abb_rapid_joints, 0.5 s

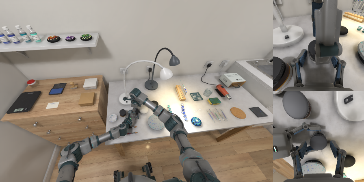R joints 65 16 -54 74 -127 104 163, 587 -104 62, 1 0 -100, 88 -48 1, 72. L joints 58 19 -88 91 -10 -38 -105, 580 -99 23, 74 -56 -38, -60 -80 0, 72. Torso joints 296. Camera 118 -16 848, 65 -13 -75, -20 -98 0
T_ROB_R: MoveAbsJ [65.0,15.8,-54.0,73.8,-126.6,104.0,162.6], vmax, fine, tool0;
T_ROB_R: g_MoveTo 72.0;
T_ROB_L: MoveAbsJ [58.0,18.9,-87.6,91.0,-10.3,-38.0,-105.1], vmax, fine, tool0;
T_ROB_L: g_MoveTo 71.6;
Set_torso [296.3];

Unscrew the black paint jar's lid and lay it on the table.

T_ROB_R: MoveAbsJ [64.5,15.8,-54.2,73.6,-126.9,103.3,162.4], vmax, fine, tool0;
T_ROB_L: MoveAbsJ [58.1,17.8,-87.5,89.1,-10.2,-37.2,-105.0], vmax, fine, tool0;
